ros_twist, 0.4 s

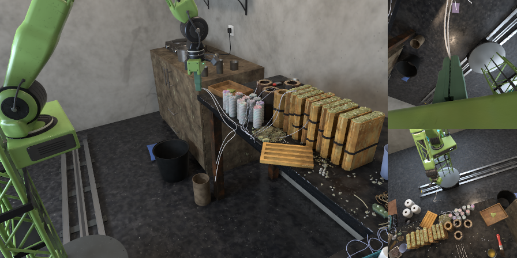R 659 -204 1108, 0 0 -100, -72 -70 0, 0. Base. Camera 102 -1093 1524, 44 76 -49, 84 -54 -8

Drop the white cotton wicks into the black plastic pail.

twist: {linear: {x: 0.000, y: 0.000, z: 0.000}, angular: {x: 0.00, y: 0.00, z: 0.00}}
gripper: {position: 0.000}
cmd_vel: {linear: {x: 0.040, y: 0.244}, angular: {z: 0.491}}
